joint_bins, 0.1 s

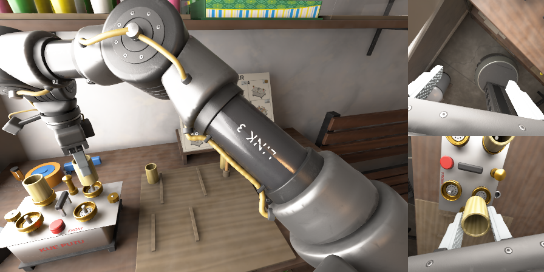R joints 125 -13 -129 55 -71 55 -118, 596 -7 229, -1 0 -100, 100 7 -1, 40. L joints -9 135 30 126 -72 44 155, 361 396 281, 0 0 -100, 10 -99 0, 110. Torso joints 602. Base. Head -34 32. Camera 124 -50 541, 70 -48 -52, -56 -83 0

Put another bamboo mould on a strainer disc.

126 127 127 126 130 127 129 70 128 128 128 128 128 128 128 255 128 128 128 128 128 128
